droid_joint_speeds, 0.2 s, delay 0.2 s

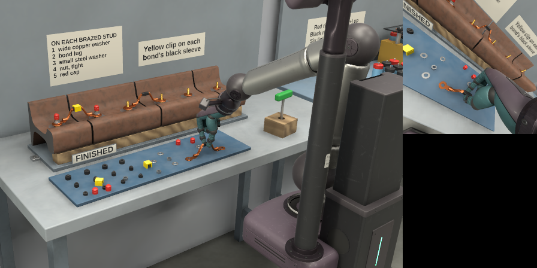R joints -34 -9 -20 128 -26 26 34, 421 71 851, 0 0 -100, 100 1 0, 0, tips 15 35 124, 16 56 126, 7 44 68, -10 41 60, -21 40 54. Torso joints 472. Base. Camera -711 1003 1539, 71 -57 -41, -61 -79 4

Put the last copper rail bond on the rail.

[-0.07, -0.07, -0.18, -0.32, 0.30, 0.32, -0.45, 1.00, 0.000, 0.000, 0.000, 0.000, 0.000, 0.000, 0.000, 0.000, 0.000, 0.000, 0.000, 0.000, 0.000, 0.000, 0.000, 0.000, 0.000, 0.000, 0.00]
